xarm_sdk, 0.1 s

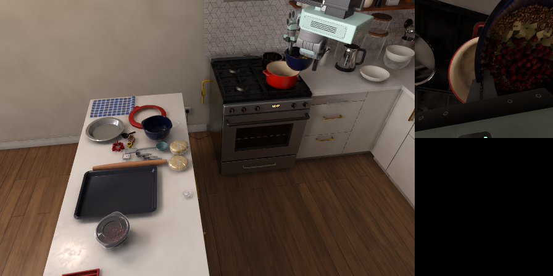R 515 -498 276, -8 1 -100, -98 17 8, 3. Base. Camera -634 1568 1337, 53 -53 -66, -70 -71 0
arm.set_servo_cartesian([514.9, -497.7, 275.6, 175.2, -0.2, -99.8])
arm.set_gripper_position(23)
base.move(0.0, 0.0, 0.0)

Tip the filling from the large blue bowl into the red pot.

arm.set_servo_cartesian([528.0, -496.7, 283.6, 176.7, -0.6, -99.8])
arm.set_gripper_position(0)
